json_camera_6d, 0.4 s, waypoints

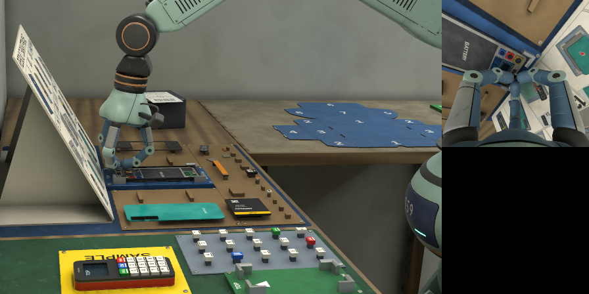R -193 38 1378, -18 96 23, -96 -11 -27, 8, tips 0 -12 132, 10 6 133, -10 6 132. Base. Camera 435, 6 -96 -26
{"arm": {"position": [-0.193, 0.038, 1.378], "rotation": [0.228, 0.273, -0.935, -0.957, -0.114, -0.267], "gripper": 0.008, "thumb": [0.000, -0.012, 0.132], "index": [0.010, 0.006, 0.133], "middle": [-0.010, 0.006, 0.132]}, "base": [0.000, 0.000, 0.000]}

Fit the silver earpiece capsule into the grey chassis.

{"arm": {"position": [-0.194, 0.047, 1.379], "rotation": [0.228, 0.274, -0.934, -0.957, -0.112, -0.266], "gripper": 0.004, "thumb": [0.000, -0.011, 0.132], "index": [0.009, 0.005, 0.132], "middle": [-0.008, 0.005, 0.131]}, "base": [0.000, 0.001, 0.000]}
